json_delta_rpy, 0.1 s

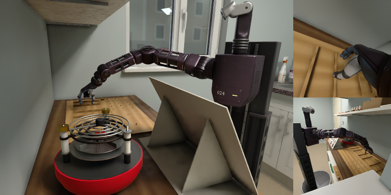R 464 -636 71, 4 3 -100, 64 -77 0, 51, tips 12 8 105, 20 71 105, 5 72 105, -9 33 56, -18 33 50. Base. Camera 967 315 375, -69 -67 -25, -70 71 2

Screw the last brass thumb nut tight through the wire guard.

{"arm": {"position": {"x": 0.7, "y": 0.3, "z": -0.6}}, "base": {"forward": -3.1, "left": -9.9, "turn_left": -1.8}}
